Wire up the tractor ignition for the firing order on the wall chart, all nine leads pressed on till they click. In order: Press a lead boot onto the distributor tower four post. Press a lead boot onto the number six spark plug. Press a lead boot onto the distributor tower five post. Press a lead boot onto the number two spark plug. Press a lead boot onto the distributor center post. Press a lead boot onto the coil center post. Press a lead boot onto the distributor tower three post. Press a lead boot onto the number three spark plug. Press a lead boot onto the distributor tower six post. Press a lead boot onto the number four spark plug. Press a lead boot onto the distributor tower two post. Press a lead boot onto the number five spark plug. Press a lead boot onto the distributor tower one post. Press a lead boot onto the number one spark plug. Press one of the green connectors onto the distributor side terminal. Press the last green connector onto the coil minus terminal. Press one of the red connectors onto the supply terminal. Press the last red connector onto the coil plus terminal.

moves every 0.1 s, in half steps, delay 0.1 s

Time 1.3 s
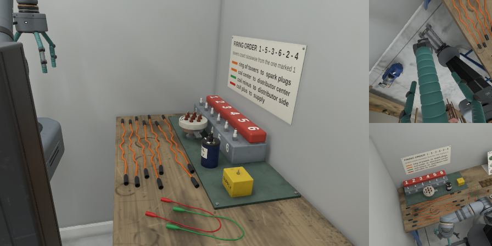C522 R364547491500600501598500521128e381467435

hold
R500494500
R500480500e500482500
R500464500e500464500
R500456500e500456500
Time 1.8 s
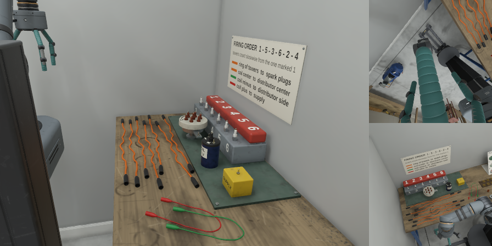C522 R364544491500600501598500521128e381466434

R500458500e500458500
R500466500e500460500
R500482500e500474500
hold
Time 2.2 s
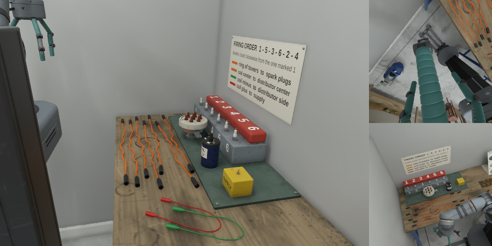C522 R364536491500600501598500521128e381457434

hold
hold
hold
hold
B501500497
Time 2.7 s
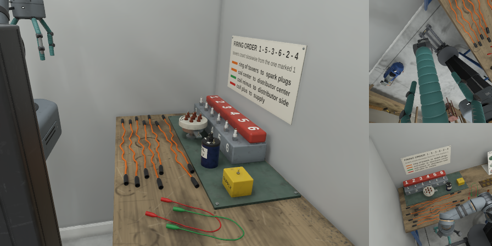C522 R364536491500600501598500521128e381456434

B504500492
B508500484
B512501476
B515501469
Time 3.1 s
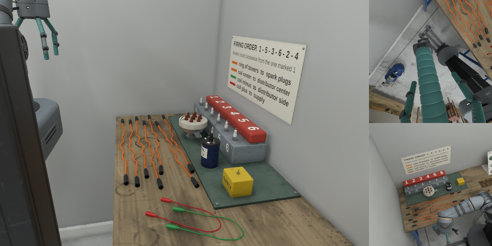C522 R368536494500600501598500518128e382456437

B519501463
B523502456
B526503450
B530505444
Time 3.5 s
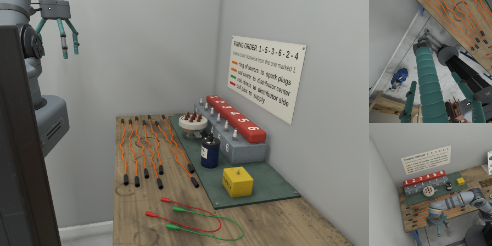C522 R383536507500600501600500506128e390456447

B534507438
B537509433
B540512429
B543515426
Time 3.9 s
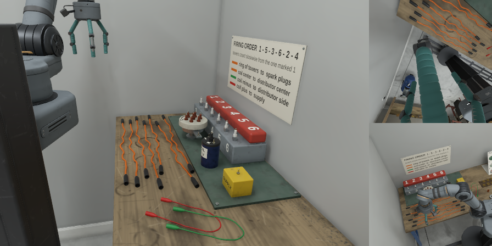C522 R407536524500600501599500487128e403456463

B545519422
B546523419
B546526417
B546529416
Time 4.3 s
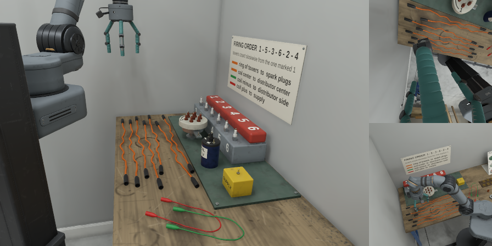C522 R437536541500600501594500465128e418456482

B545533415
B542536414
B540538415
B537540416
